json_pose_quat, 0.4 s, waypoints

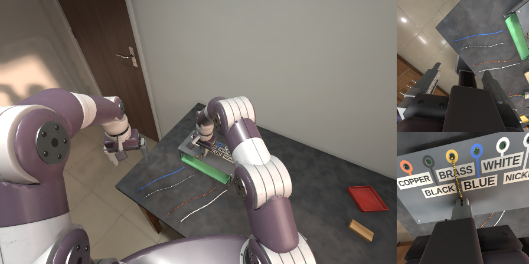R 536 -120 919, -1 0 -100, -66 -75 1, 3. L 420 162 1101, 0 0 -100, 0 -100 0, 94. Base. Camera 22 -12 1635, 67 -11 -74, -16 -99 0
{"right": {"position": [0.536, -0.120, 0.919], "rotation": [0.001, 0.936, -0.351, -0.005], "gripper": 0.003}, "left": {"position": [0.420, 0.162, 1.101], "rotation": [0.000, 1.000, 0.000, -0.001], "gripper": 0.094}, "base": [0.000, 0.000, 0.000]}

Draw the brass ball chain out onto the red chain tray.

{"right": {"position": [0.540, -0.123, 0.932], "rotation": [-0.005, 0.936, -0.351, 0.004], "gripper": 0.000}, "left": {"rotation": [0.000, 1.000, 0.000, 0.000]}}
